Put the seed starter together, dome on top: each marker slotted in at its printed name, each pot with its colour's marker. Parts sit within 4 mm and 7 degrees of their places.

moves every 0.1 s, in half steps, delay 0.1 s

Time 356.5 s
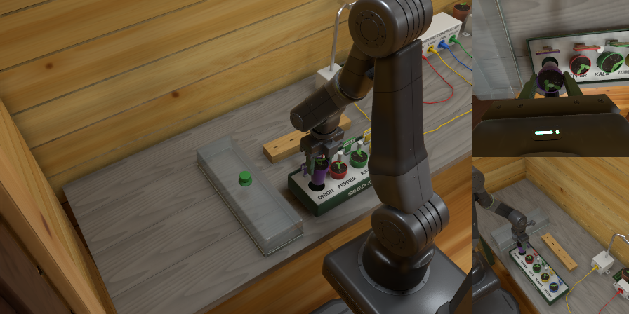C546 R547738463500600500585500552052e560598420

hold
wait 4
R500524500
R500548500
R500560500
R500558500
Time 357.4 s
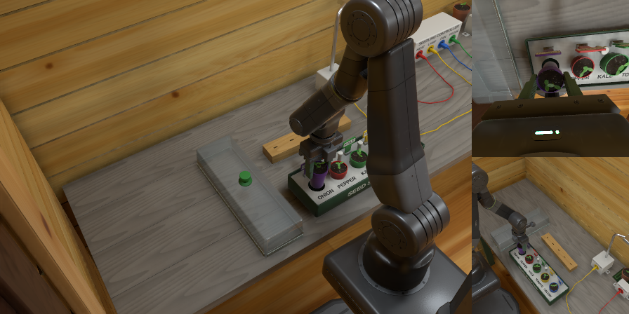C546 R547743463500600500585500552052e556601425

R500546498
R502530498
R502514498
hold
hold
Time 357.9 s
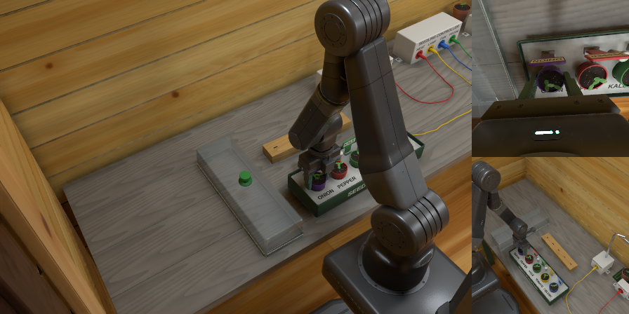C546 R547754463500600500585500552052e549607435

hold
R500498500500500500513
hold
hold
hold
hold
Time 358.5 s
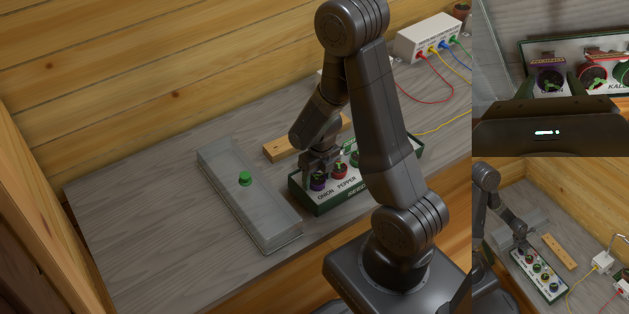C546 R546754463500600500585500552065e548607435

hold
R500468498500502500500
R496440498500504500500
R484430498500516500500
R471442497500526500489
R462458499500534500500
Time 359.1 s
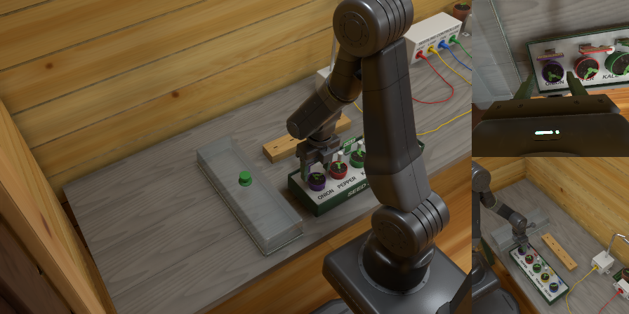C546 R544742463500600500589500545065e555601426

R460472499500536500500
R458482499500538500500
R458488501500538500500
R460492501500536500500
R460494499500536502500
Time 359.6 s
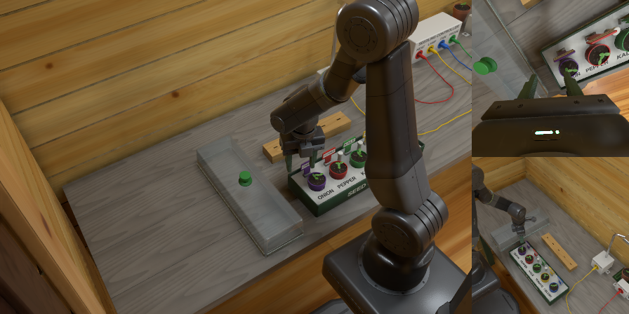C546 R533736463500600500599500513054e555599419

R460496499500536502500
R460496499500538500500
R460498499500538500500
R458500499500536502500
R460502499500536502500
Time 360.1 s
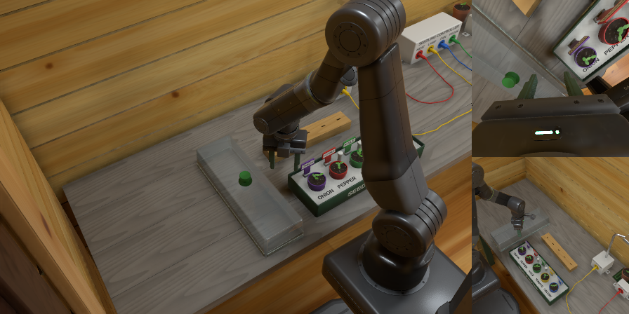C546 R522736463500600500598500479054e550600419

R460502499500536500500
R460502499500536500500
R460502499500538500500
R460502499500538502500
R460500499500536502500
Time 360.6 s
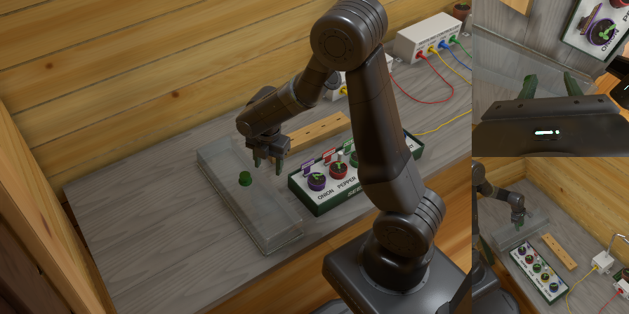C546 R511736463501600500585500447054e544603419

R462502499500536500500
R460502499500536500500
R460502501500538502500
R462502501500536502500
R468502500500530500500
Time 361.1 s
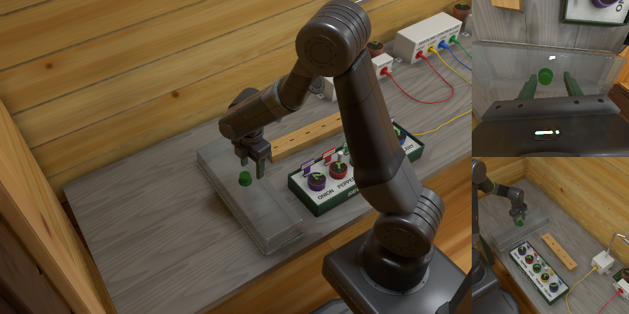C546 R500737463500600500562500421054e538605420

R476500499500522500500
R488500499500512500500
R498498498
hold
hold
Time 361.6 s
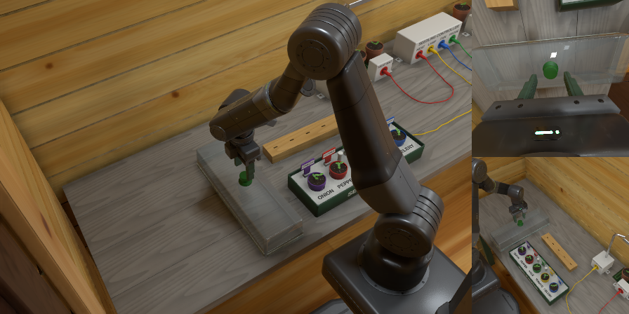C546 R495737463501600500551500414054e535607420

hold
hold
R504498500
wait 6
R504522500
R504544500
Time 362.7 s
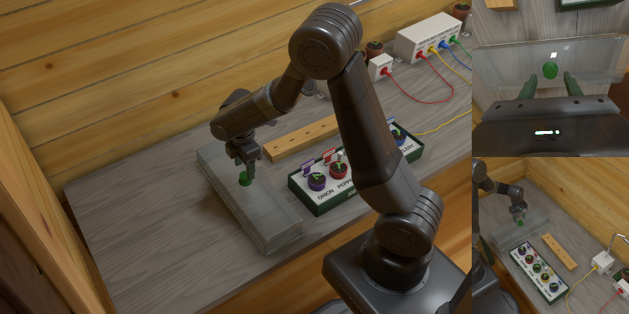C546 R495737463501600500551500414054e535607420

R502548500
R502536500
R502518500
hold
hold
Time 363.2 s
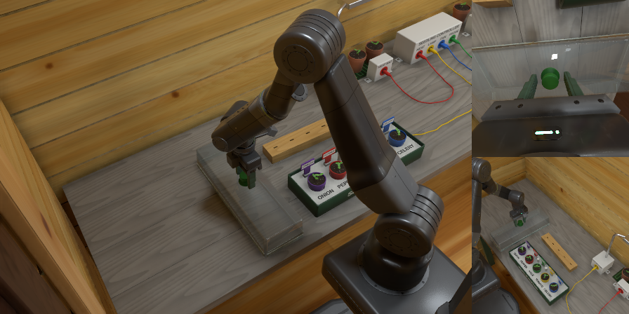C546 R495747463501600500551500414054e529611424

R502498498500500502460
R502500498500500500460
R502498500500500500460
R502498500
R502498500500500500460
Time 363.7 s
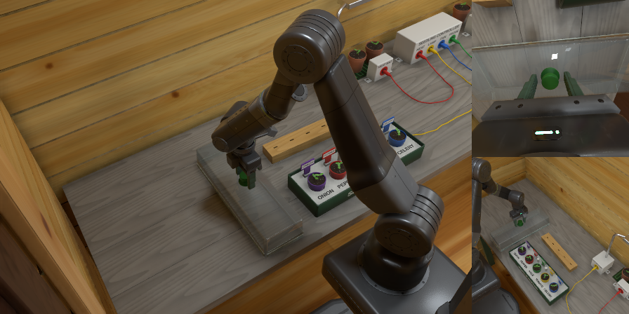C546 R495747463500600500551500414053e529611424

R502500500500500500468
hold
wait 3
R502466500
R504430500
R512400501500506502500
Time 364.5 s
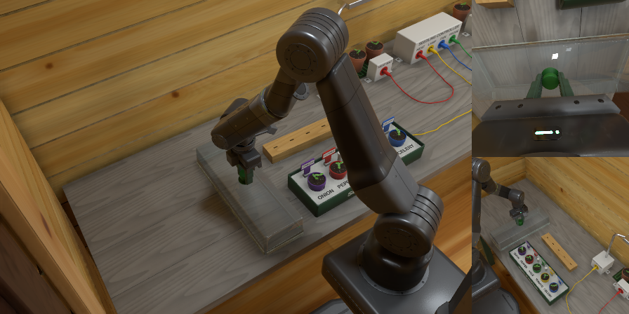C546 R495743463501600500551500414031e531610423

R523390503500512502500
R541392509500520500500
R558406513500528500500
R570428516500534500500
R575448517500538500500
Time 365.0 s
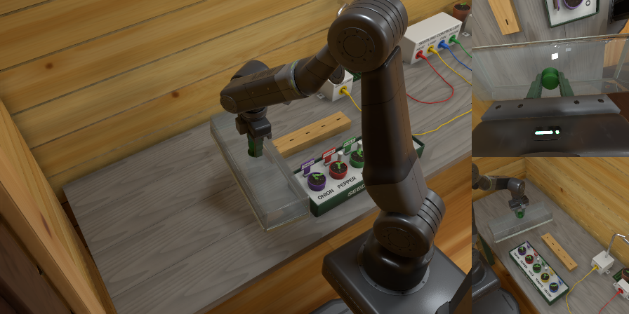C546 R505717465500600500535500406031e550599414

R575466519500540500500
R577480517500540500500
R577488517500538498500
R577492517502538498500
R575496517502538500500
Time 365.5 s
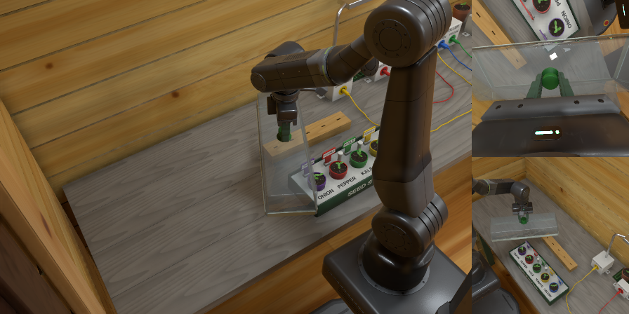C546 R525710470500600499499499400031e564595409

R575496517500538500500
R575496517500538500500
R575496517500538498500
R577496517500538498500
R575496517500538500500
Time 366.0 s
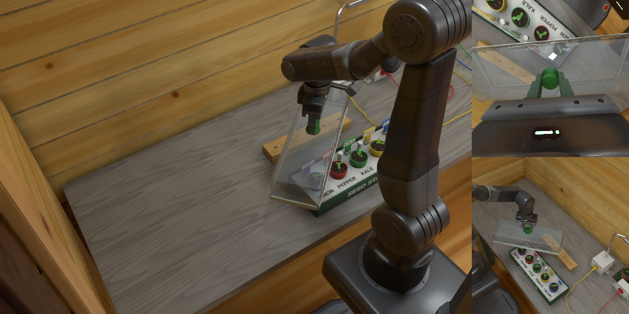C546 R545710475500600500464500407031e571594408

R575496517500538500500
R575498517500538498500
R575500517502538498500
R575502517502540500500
R577504517500540500500
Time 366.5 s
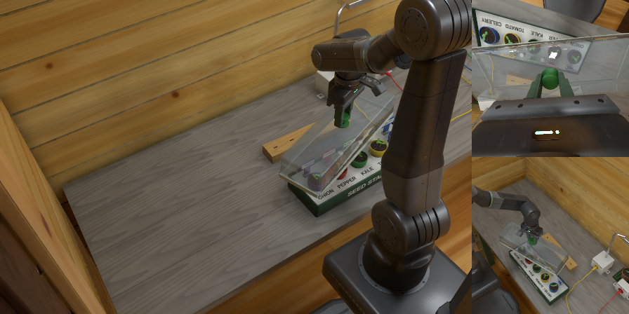C546 R565710480500600500433500426031e575593409

R572510515500536500500
R558520513500530498500
R541526509500522498500
R521518506
hold
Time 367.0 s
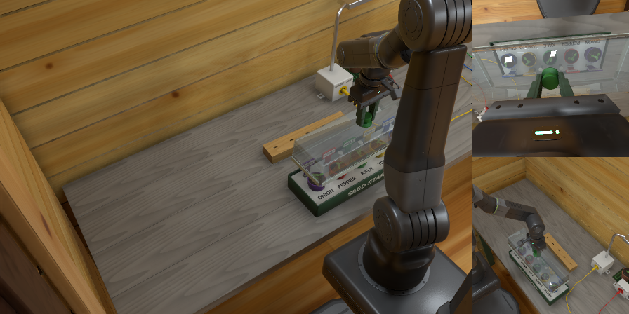C546 R580715484500600499415500448031e578594415

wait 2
R500498498
hold
R498498498
hold
R498498498
hold
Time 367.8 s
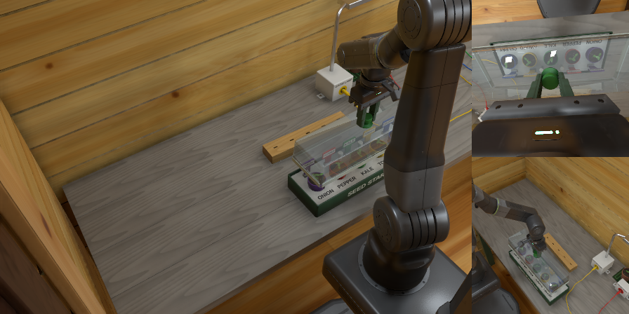C546 R580715484500600499415500447031e578595416

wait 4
R500520496
R500544496
R500560498
R500560498
R500548498
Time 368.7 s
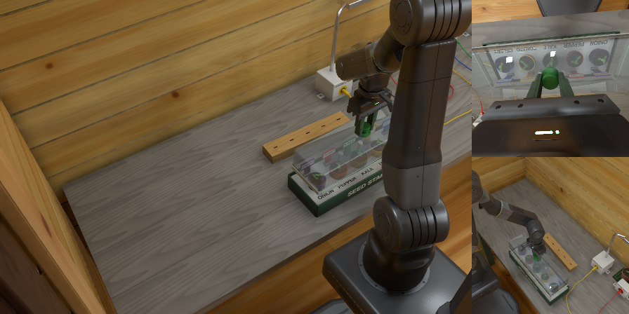C546 R580725484501600499415500447031e576596422

R500534498
R500522498
R500516498
R500514498
R500512498
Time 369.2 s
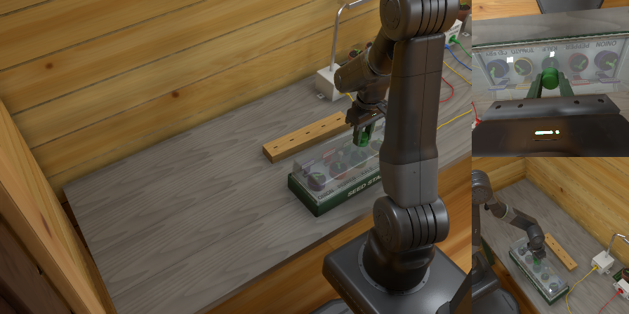C546 R580734484500600499415500447031e574599430

R500506498
hold
hold
R500498498
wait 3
R500498500500500500523
hold
R500498498
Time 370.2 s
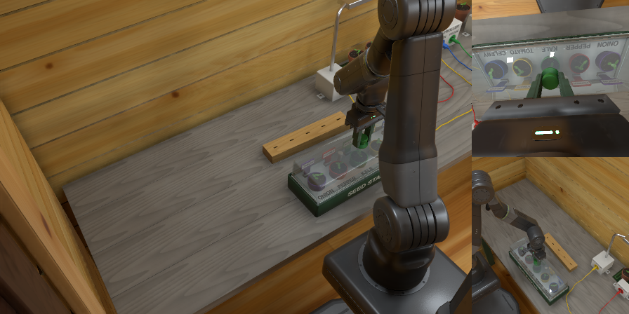C546 R580735484500600499415500447031e574600432

hold
hold
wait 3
R500476498
R500448498
R503424492
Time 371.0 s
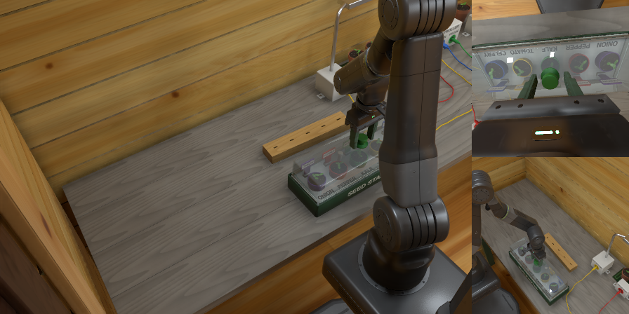C546 R580734484501600499415500447054e574599431

R510416481
R521424461
R532442446
R531468444
R525486455
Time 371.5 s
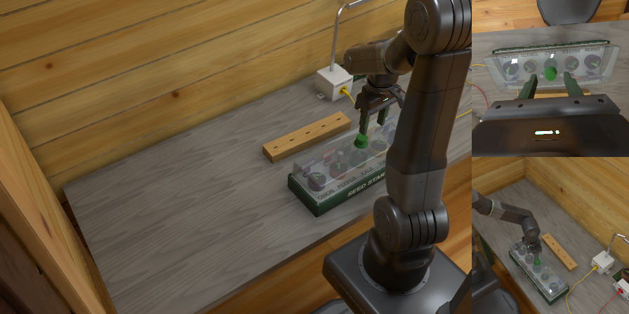C546 R584715477500600500415500447054e580593409

R513496476
R503500492
hold
R500500500
hold
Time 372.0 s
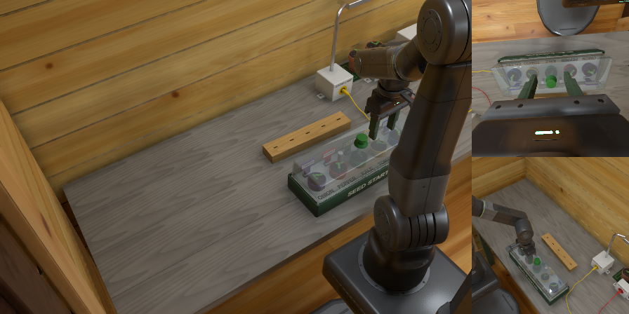C546 R587713471500600499415500447054e581592402

hold
hold
hold
hold
hold
